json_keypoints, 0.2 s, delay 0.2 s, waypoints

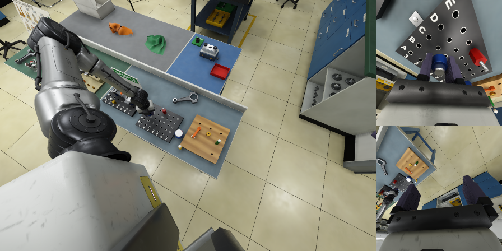R 554 -145 565, 0 0 -100, 0 -100 0, 94. L 176 499 61, 0 0 -100, 95 -32 0, 30. Base. Head 57 69. Camera 190 47 794, 19 30 -93, 84 -54 0
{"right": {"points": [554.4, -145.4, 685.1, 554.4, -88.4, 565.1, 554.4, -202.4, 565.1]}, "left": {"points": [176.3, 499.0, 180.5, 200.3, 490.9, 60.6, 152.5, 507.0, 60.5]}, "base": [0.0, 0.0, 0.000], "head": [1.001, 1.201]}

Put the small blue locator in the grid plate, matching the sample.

{"right": {"points": [554.5, -145.5, 685.2, 554.6, -88.6, 565.2, 554.6, -202.6, 565.3]}, "left": {"points": [175.6, 502.8, 156.1, 185.3, 499.7, 36.1, 166.0, 506.1, 36.1]}, "base": [0.0, -0.1, 0.000], "head": [0.999, 1.201]}
